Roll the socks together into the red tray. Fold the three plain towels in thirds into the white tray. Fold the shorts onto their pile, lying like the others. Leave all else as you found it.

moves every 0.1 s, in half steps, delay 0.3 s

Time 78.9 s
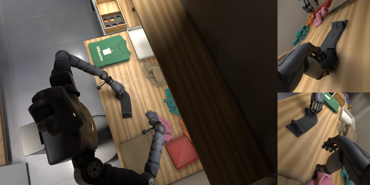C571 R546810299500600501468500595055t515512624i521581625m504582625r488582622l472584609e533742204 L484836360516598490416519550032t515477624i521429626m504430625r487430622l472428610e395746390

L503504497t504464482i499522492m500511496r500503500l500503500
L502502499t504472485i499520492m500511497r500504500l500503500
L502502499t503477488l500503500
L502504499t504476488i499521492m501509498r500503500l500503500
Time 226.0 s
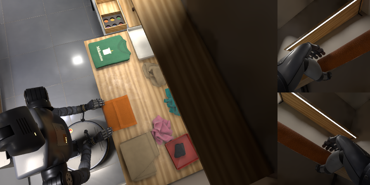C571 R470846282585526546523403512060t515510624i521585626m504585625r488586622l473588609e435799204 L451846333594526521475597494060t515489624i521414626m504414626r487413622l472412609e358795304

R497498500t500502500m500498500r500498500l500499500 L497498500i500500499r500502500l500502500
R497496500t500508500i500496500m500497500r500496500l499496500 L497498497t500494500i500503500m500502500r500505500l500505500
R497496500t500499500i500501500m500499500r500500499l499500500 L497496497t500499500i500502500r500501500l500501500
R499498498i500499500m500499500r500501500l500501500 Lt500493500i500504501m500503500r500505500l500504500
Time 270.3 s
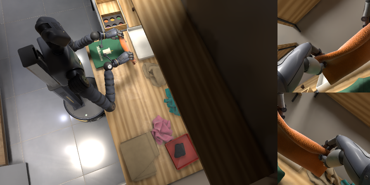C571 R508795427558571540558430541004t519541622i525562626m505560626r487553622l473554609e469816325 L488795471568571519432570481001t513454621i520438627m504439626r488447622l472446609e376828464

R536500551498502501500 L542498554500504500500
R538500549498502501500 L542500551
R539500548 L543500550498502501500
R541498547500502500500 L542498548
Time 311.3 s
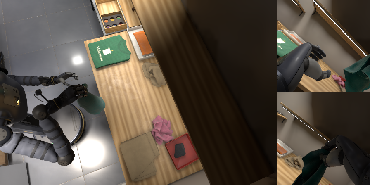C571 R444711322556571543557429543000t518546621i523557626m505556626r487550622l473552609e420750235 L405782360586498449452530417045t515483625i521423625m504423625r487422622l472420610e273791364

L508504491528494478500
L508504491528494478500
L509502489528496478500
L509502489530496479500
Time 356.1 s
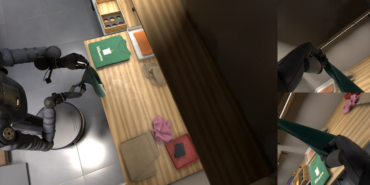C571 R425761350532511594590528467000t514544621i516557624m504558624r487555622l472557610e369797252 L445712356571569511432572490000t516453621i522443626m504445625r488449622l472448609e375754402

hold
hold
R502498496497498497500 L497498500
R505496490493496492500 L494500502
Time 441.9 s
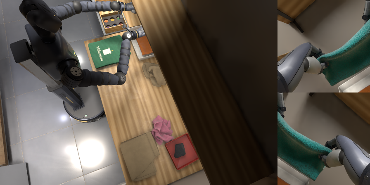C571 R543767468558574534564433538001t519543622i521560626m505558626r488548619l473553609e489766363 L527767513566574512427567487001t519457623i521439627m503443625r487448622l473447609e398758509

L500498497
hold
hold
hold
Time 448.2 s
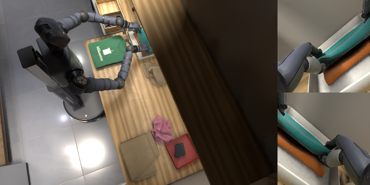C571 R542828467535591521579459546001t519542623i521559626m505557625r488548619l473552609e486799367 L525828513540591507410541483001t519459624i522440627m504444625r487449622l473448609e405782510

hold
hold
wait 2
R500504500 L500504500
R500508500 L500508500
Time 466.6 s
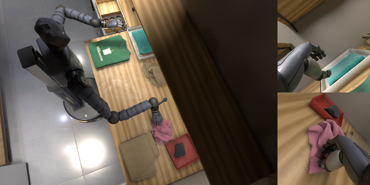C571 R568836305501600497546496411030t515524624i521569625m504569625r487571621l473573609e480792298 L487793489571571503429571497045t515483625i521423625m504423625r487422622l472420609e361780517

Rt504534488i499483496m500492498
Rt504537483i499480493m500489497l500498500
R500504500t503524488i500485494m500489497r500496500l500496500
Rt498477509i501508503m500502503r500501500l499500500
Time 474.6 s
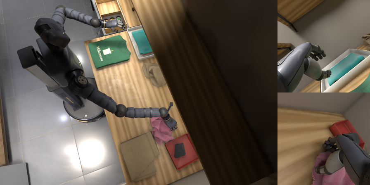C571 R594837296502600499581498442067t514505624i521588626m504588625r487588622l473588609e492784309 L487793489570571503429571497045t515483625i521423625m504423625r487422622l472420609e361780517

Rt501506500i500497500m500498500r500495500l500497500
R498502501t501520499i500490500m500495500
Rt502533495i500484499m500491499r500495500l500497500
Rt502530494i500484498m500490498r500495500l500496500
Rt501514497m500490499r500490500l500491500
Rt500501501i500497500m500494500r500492500
R500500500t499487504i500505501m500501501r500499500l500499500
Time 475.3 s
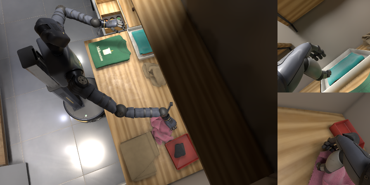C571 R594837297501600499581498442043t515523623i521578625m504583625r487584622l473585609e492784309 L487793489570571503429571497045t515483625i521423625m504423625r487422622l472420609e361780517

Rt499478504i500512501m500507501r500507500l500505500
Rt499477503i500513501m500509501r500508500
Rt499479501l500505500
Rt499484500i500503500l500504500
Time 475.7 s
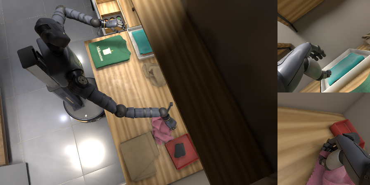C571 R594837296502600499581498442023t516534622i521571624m504575624r487575622l473577609e492784309 L487793488570571503429571497045t515483625i521423625m504423625r487422622l472420609e361780517

Rt499488500
hold
Rt501508500i500497500m500498500r500494500l500494500
R498504501t502527497i500489499m500494499
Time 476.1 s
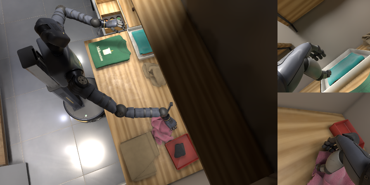C571 R594837296502600499581498442058t515510624i521583625m504583625r487583622l473585609e492784309 L487793489571571503429571497045t515483625i521423625m504423625r487422622l472420609e361780517

Rt503543491i499481498m500490498
Rt504542487i499479496m500488497r500496500l500497500
Rt502523492m500489498r500492500l500492500
Rt500502501i500494499m500492500r500489500l500489500
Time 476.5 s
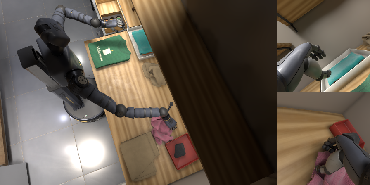C571 R594837297501600499581498442051t515514624i521579625m504581625r487579622l473580609e492784309 L487793489571571503429571497045t515483625i521423625m504423625r487422622l472420609e361780517

Rt499496503i500496500m500496501r500493500l499493500
Rt498486505i501503501m500503501r500502500l499502500
Rt498476505i501511501m500509501r500509500l500509500
Rt499476504i501514501m500510501r500510500l500510500
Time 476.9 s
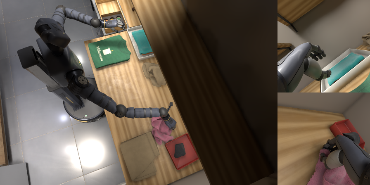C571 R594838296501600499581498442005t517546617i520564623m504568623r487570622l473572609e492784309 L487793488570571503429570497045t515483625i521423625m504423625r487422622l472420609e361780517

Rt499479503i500510501
Rt500484502
Rt500488500
Rt500491500
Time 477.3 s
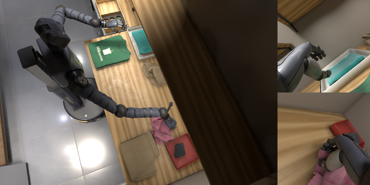C571 R594837296502600499581498442033t515526623i521573625m504575625r487576622l472578609e492784309 L487793488570571503429571497045t515483625i521423625m504423625r487422622l472420609e361780517

Rt500507500i500498500r500495500l500494500
R497504500t501525497i500491499m500496500
Rt503540490i500483497m500491498l500496500
Rt504542484i499480495m500488497r500497499l500498500
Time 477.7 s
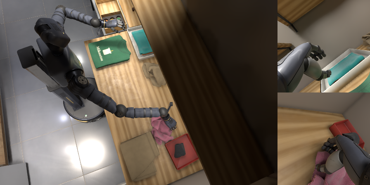C571 R594837296502600499581498442051t515511624i521578625m504578625r487578622l472580609e492784309 L487793489570571503429571497045t515483625i521423625m504423625r487422622l472420609e361780517

Rt503523491m500490498r500494499l500494500
Rt500502501i500495500m500494500r500492500l500493500
Rt500498502i500496500m500497500r500495500
Rt499489505i500501501m500501501r500501500l500501500
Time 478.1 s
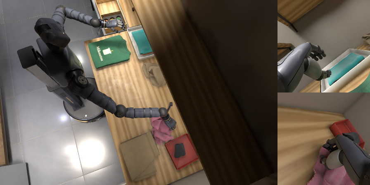C571 R594837296501600499581498442005t517546617i521562623m504570623r487573622l472575609e492784309 L487793488570571503429570497045t515483625i521423625m504423625r487422622l472420609e361780517

R500502500t498479506i500507501m500505501r500506500l500505500
Rt498477505i501510501m500506501r500506500l500506500
Rt499480503
Rt499483502
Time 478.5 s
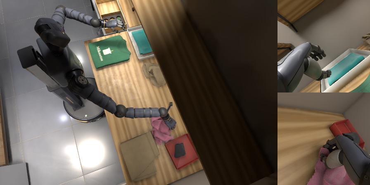C571 R594837296502600499581498442006t517544619i520563624m504567624r487567621l472569609e492784308 L487793489570571503429571497045t515483625i521423625m504423625r487422622l472420609e361780517

Rt500488501
Rt500491500
Rt501506499i500498500m500499500r500495500l500495500
Rt502525495i499490498m500495499
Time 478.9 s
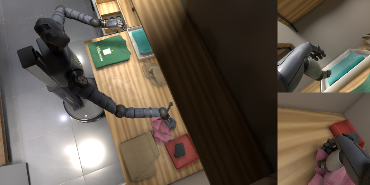C571 R594837296502600499581498442033t515523624i521572625m504572625r487573621l472575609e492784308 L487793489571571503429571497045t515483625i521423625m504423625r487422622l472420609e361780517

Rt504540487i499482495m501491497
Rt504540483i499481494m501489497
R500502500t503525488i500486495m500490497r500496500l500496500
Rt501513494i500489497m500494499r500495500l500495500
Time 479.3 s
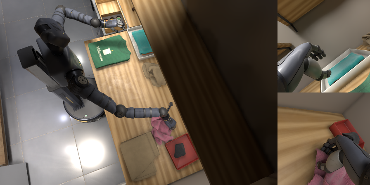C571 R594837297501600499581498442030t515525623i521569625m504571625r487569622l472571609e492784308 L487793489571571503429571497045t515483625i521423625m504423625r487422622l472420609e361780517

R498498501t502515493i500486496m500493499r500495500l500495500
Rt501512495i499487497m500494499r500496500l500496500
Rt502518491i499484495m500492498r500496500l500496500
Rt502517492i499485495r500496500l500496500
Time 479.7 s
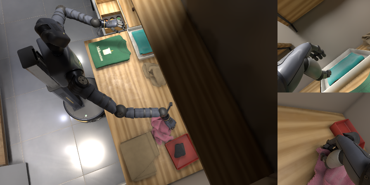C571 R593838297501600499581498442000t517547618i521562623m504563623r487565622l472567609e492784308 L487793488570571503429570497045t515483625i521423625m504423625r487422622l472420609e361780517

R498500501t503522488i499481493m501490497
Rt503523487r500498500l500498500
Rt503524486i499480492m501489496r500498500l500498500
R499502498t503525486i500479492l500498500
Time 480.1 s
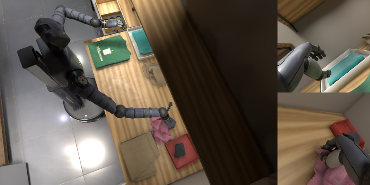C571 R593838297502600499581498442000t517547619i521561624m504561624r487560622l472562610e492784308 L487793488570571503429571497045t515483625i521423625m504423625r487422622l472420609e361780517

Rt503525485m500489495r500498500
Rt503526485i500478491m500488495l500498500
R498502501r500498500
Rm501488495
R500502500m501488495l500499500
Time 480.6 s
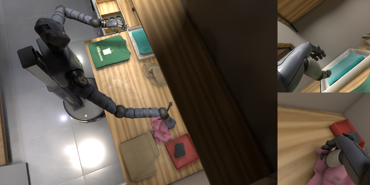C571 R593838297502600499581498442000t518547619i522561625m504561625r487557622l472559610e491785308 L487793489570571503429571497045t515483625i521423625m504423625r487422622l472420609e361780517

Rt501526484r500499500l500499500
hold
R498494501
R497482503499498498500l500499500
R494462505496494493500m501488495
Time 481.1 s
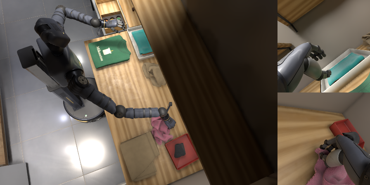C571 R593838297502600499581498442000t520548619i528559625m503559625r487555622l472557610e491785308 L487793488570571503429571497045t515483625i521423625m504423625r487422622l472420609e361780517

R489442509494492490500
R485426510492490488500t501527484i491479491r500499500e474486449
R483420514491488487500
R480418517491488484500i495477491l500499500
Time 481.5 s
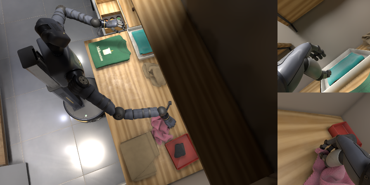C571 R592832298505600497583494444000t520548620i528559625m503558625r487554622l472556610e489785305 L487794488570571503429570497045t515483625i521423625m504423625r487422622l472420609e361780517

R479416521493486482500t505526484i502475490
R476414524493482482500
R471416525493480482500i500474489m502488494r500499500l500499500
R471418528493480482500t502527483
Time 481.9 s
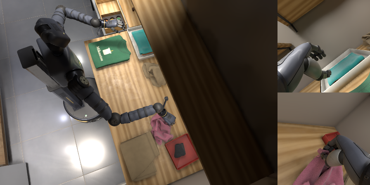C571 R589817300515599492585483451000t515550619i517561625m502558625r487554622l473556610e483782294 L487793488570571503429571497045t515483625i521423625m504423625r487422622l472420609e361780517

R470420532493482482500e472450456
R468422533493482482500r500499500e470444457
R466426535493480482500
R465432536495480483500
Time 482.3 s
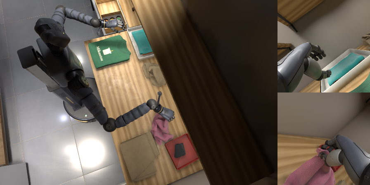C571 R583797306531594489588467466000t519549620i525561626m503557625r487553622l473555610e477775283 L487793488570571503429571497045t515483625i521423625m504423625r487422622l472420609e361780517

R465438542497478484500e473450473
R463442549499478487500e477500486
R461444550499478490500e483532496
R458444552499478490500e486536499
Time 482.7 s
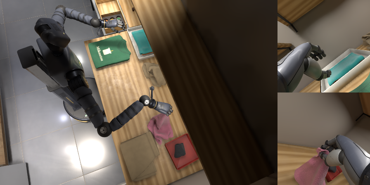C571 R576781314545589490586454481000t519550620i525561626m503557625r487552622l473555610e470762274 L487793488570571503429571497045t515483625i521423625m504423625r487422622l472420609e361780517

R457446557499476487500e490528501
R455448561499476487500
R453452565501476489500
R454458566501476489500
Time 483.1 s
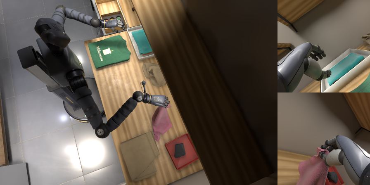C571 R568769326554584498584446495000t520550620i525561626m503557625r487552622l473555610e466764273 L487793488570571503429570497045t515483625i521423625m504423625r487422622l472420609e361780517

R456468568501478489500
R456474568501478492500
R459480568500478494500
R460484570500478497500l500499500e509462498
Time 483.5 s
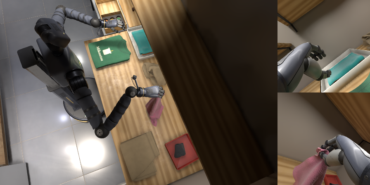C571 R558759340561579508578439510000t520550620i525561626m503557625r487552622l473555610e466767273 L487793488570571503429570497045t515483625i521423625m504423625r487422622l472420609e361780517

R461486571500480497500e509444492
R460486572502480499500
R460486572502480499500
R460486572502480499500
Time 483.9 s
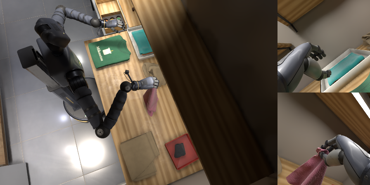C571 R550755353562577517574436520000t520550620i525561626m503556625r487552622l473554610e467763273 L487793488570571503429570497045t515483625i521423625m504423625r487422622l472420609e361780517

R460490575502480499500
R459492578502480499500
R461492580500480500500
R462494578500480500500
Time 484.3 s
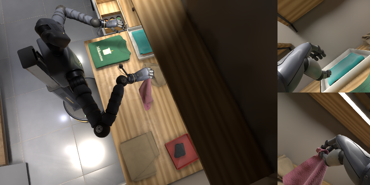C571 R540752371560576527569435531000t520550620i525561626m503556625r487552622l473554610e469742272 L487793488570571503429570497045t515483625i521423625m504423625r487422622l472420609e361780517

R461494580502480499500
R461494577502482499500
R465496573502484499500m502489495
R473498561502486499500
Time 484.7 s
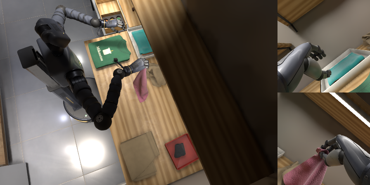C571 R531750388555575536563434541000t520550620i525561626m503556625r487552622l473554610e472721281 L487793489570571503429570497045t515483625i521423625m504423625r487422622l472420609e361780517

R480498544502488499500
R487498525
R495498510
R498500501500498500500
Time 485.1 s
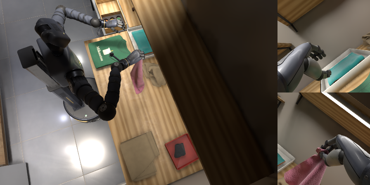C571 R524750403552575542558433547000t520550620i525561626m504556625r487552622l473554610e478711292 L487794489570571503429570497045t515483625i521423625m504423625r487422622l472420609e361780517

hold
hold
hold
R500492500e503492500 L500492500e499490498
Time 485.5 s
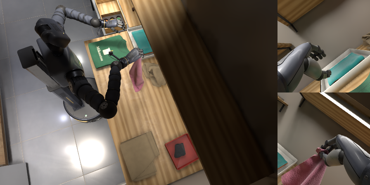C571 R522750405551574543557433548000t520550620i525561626m504556625r487552622l473554610e480709294 L487793488570571503429571497045t515483625i521423625m504423625r487422622l472420609e361780517

R500478500e503478500 L500480500e499478498
R500464500e500464500 L500464500e500464500
R499454498e497458500 L499454498e501458502
R499446498e494452500 L499446498e500452503
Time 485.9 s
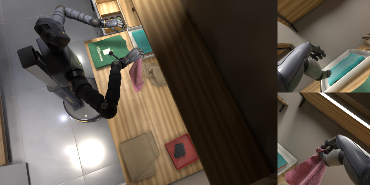C571 R523749405551574544557433548000t520550620i525561626m504556625r487552622l473554610e480709294 L487793489570571503429570497045t515483625i521423625m504423625r487422622l472420609e361779517

R500448500e496452498 L500448500e501452502
R500456500e500456500 L500456500e500456500
R500458500e500458500 L500458500e500456500
R500458500e500458500 L500460500e500458500
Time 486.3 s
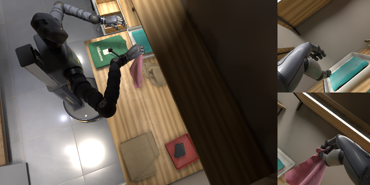C571 R523738405551574544557433548000t520550620i525561626m504556625r487552622l473554610e479700294 L487782488571571503429571497045t515483625i521423625m504423625r487422622l472420609e361771518

R500458500e500458500 L500458500e500458500
R499458498e500460500 L498458501e499460498
R499458498e500458500 L500456500e500458500
R500458500e501458502 L499460498e500458500
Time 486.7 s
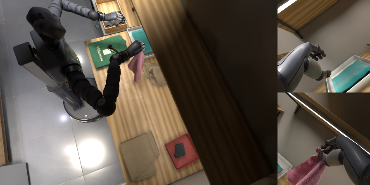C571 R523729405551574544557433548000t520550620i525561626m504556625r487552622l473554610e479690294 L487773488570571503429570497045t515483625i521423625m504423625r487422622l472420609e361761518

R500466500e504462502 L500468500e499462498
R500480500e507476502 L500482500e497476497
hold
hold
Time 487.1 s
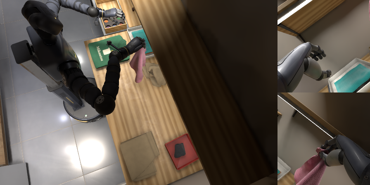C571 R523721405551574544557433548000t520550620i525561626m504556625r487552622l473554610e479681294 L487764488570571503429571497045t515483625i521423625m504423625r487422622l472420609e361752518

hold
hold
hold
hold
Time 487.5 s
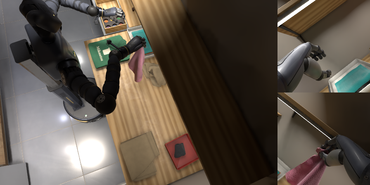C571 R523719405551574543557433548000t520550620i525561626m504556625r487552622l473554610e480678294 L487762488570571503429571497045t515483625i521423625m504423625r487422622l472420609e361749517

hold
hold
hold
hold
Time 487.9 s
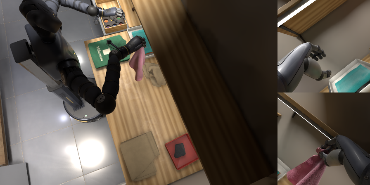C571 R523718405551574544557433548000t520550620i525561626m504556625r487552622l473554610e480678294 L487762488570571503429571497045t515483625i521423625m504423625r487422622l472420609e361749517

hold
hold
hold
hold
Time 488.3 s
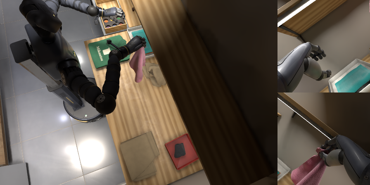C571 R523718405551574544557433548000t520550620i525561626m504556625r487552622l473554610e480678294 L487762488570571503429571497045t515483625i521423625m504423625r487422622l472420609e361749517

hold
hold
hold
hold
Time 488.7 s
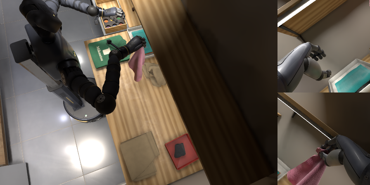C571 R523718405551574544557433548000t520550620i525561626m504556625r487552622l473554610e480678294 L487762488570571503429571497045t515483625i521423625m504423625r487422622l472420609e361749517

hold
hold
hold
hold
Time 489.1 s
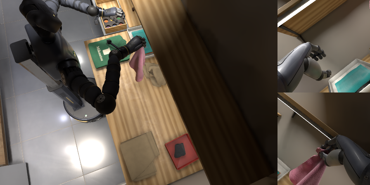C571 R523718405551574544557433548000t520550620i525561626m504556625r487552622l473554610e480678294 L487762488570571503429571497045t515483625i521423625m504423625r487422622l472420609e361749517

hold
hold
hold
hold
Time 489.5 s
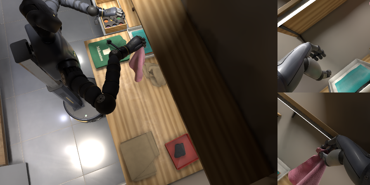C571 R523718405551574544557433548000t520550620i525561626m504556625r487552622l473554610e480678294 L487762488570571503429571497045t515483625i521423625m504423625r487422622l472420609e361749517

hold
hold
hold
hold
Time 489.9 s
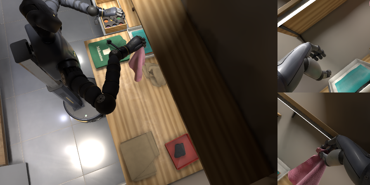C571 R523718405551574544557433548000t520550620i525561626m504556625r487552622l473554610e480678294 L487762488570571503429571497045t515483625i521423625m504423625r487422622l472420609e361749517

hold
hold
hold
hold
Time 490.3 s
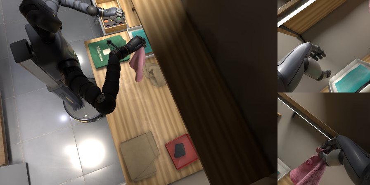C571 R523718405551574544557433548000t520550620i525561626m504556625r487552622l473554610e480678294 L487762488570571503429571497045t515483625i521423625m504423625r487422622l472420609e361749517

hold
hold
hold
hold
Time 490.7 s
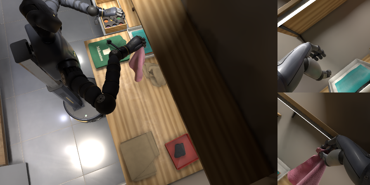C571 R523718405551574544557433548000t520550620i525561626m504556625r487552622l473554610e480678294 L487762488570571503429571497045t515483625i521423625m504423625r487422622l472420609e361749517

B498500505
B493500517
B486500533
R493498501 L493498501 B480499548
